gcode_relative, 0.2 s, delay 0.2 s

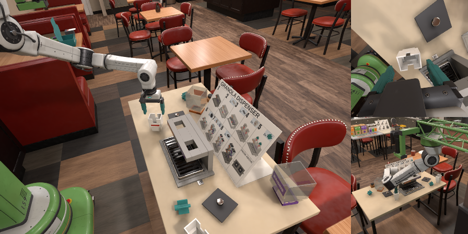R 779 62 890, 0 0 -100, 90 -43 0, 88. Base. Camera 678 -813 1549, 18 75 -63, 95 -31 -9

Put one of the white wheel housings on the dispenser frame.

G91 G1 X0.2 Y1.2 Z-24.6
